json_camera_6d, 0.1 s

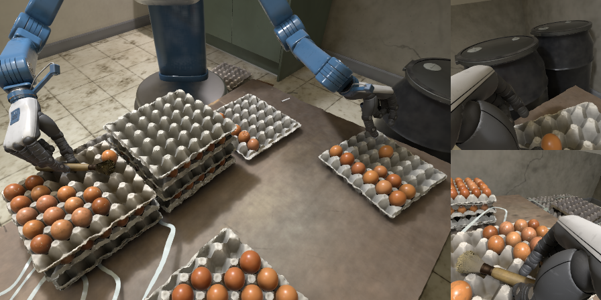R -438 36 773, 47 72 52, -4 60 -80, 3, tips 21 50 177, 23 85 178, 9 64 89, -14 61 79, -31 59 72. L 535 -79 949, 39 84 38, -84 50 -24, 35, tips 22 -27 176, 22 -106 178, 9 -62 105, -14 -57 93, -30 -55 84. Camera 1058, 0 -71 -70
{"right": {"position": [-0.438, 0.036, 0.773], "rotation": [0.885, -0.354, -0.304, -0.035, 0.599, -0.800], "gripper": 0.003, "thumb": [0.021, 0.050, 0.177], "index": [0.023, 0.085, 0.178], "middle": [0.009, 0.064, 0.089], "ring": [-0.014, 0.061, 0.079], "little": [-0.031, 0.059, 0.072]}, "left": {"position": [0.535, -0.079, 0.949], "rotation": [0.388, 0.230, -0.892, -0.836, 0.496, -0.236], "gripper": 0.035, "thumb": [0.022, -0.027, 0.176], "index": [0.022, -0.106, 0.178], "middle": [0.009, -0.062, 0.105], "ring": [-0.014, -0.057, 0.093], "little": [-0.030, -0.055, 0.084]}}

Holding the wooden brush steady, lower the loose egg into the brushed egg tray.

{"right": {"position": [-0.439, 0.037, 0.773], "rotation": [0.885, -0.354, -0.303, -0.035, 0.599, -0.800], "gripper": 0.000, "thumb": [0.021, 0.051, 0.177], "index": [0.023, 0.084, 0.178], "middle": [0.009, 0.065, 0.089], "ring": [-0.014, 0.061, 0.080], "little": [-0.030, 0.059, 0.072]}, "left": {"position": [0.514, -0.120, 0.942], "rotation": [0.391, 0.235, -0.890, -0.835, 0.497, -0.236], "gripper": 0.035, "thumb": [0.022, -0.027, 0.176], "index": [0.022, -0.106, 0.178], "middle": [0.009, -0.062, 0.105], "ring": [-0.014, -0.057, 0.093], "little": [-0.030, -0.055, 0.084]}}
